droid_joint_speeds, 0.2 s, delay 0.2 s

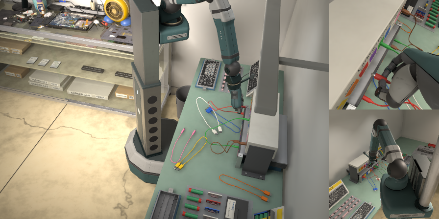R joints 73 55 99 6 62, 262 -525 155, 51 16 -85, -51 -74 -44, 0, tips 18 35 106, 19 55 108, 7 45 63. Torso joints 858. Base. Camera -495 -1496 1255, 24 68 -69, 95 -33 0

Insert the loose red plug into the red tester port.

[0.01, 0.01, -0.01, 0.02, -0.01, 1.00, 0.000, 0.000, 0.000, 0.000, 0.000, 0.000, 0.000, 0.000, 0.000, 0.000, 0.000, 0.000, 0.00]
